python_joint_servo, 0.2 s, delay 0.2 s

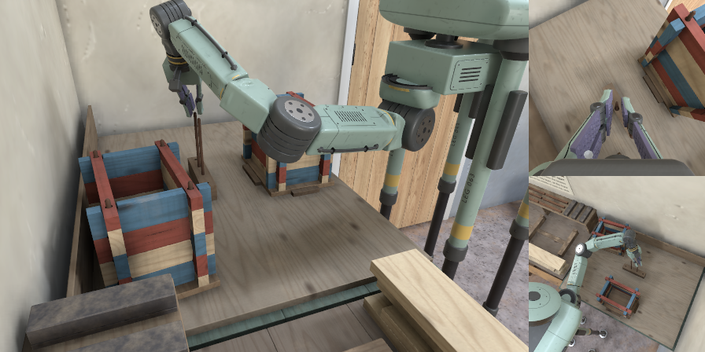R joints -20 97 64 85 -115 -100 45, 670 -280 1037, -21 -36 -91, -87 50 0, 14. Torso joints 616. Base. Camera 843 673 1340, -32 -82 -47, -93 36 1
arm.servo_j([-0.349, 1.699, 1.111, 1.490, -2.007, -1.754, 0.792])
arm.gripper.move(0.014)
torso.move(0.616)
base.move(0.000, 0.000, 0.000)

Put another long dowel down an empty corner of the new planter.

arm.servo_j([-0.351, 1.697, 1.111, 1.491, -2.007, -1.754, 0.792])
arm.gripper.move(0.000)
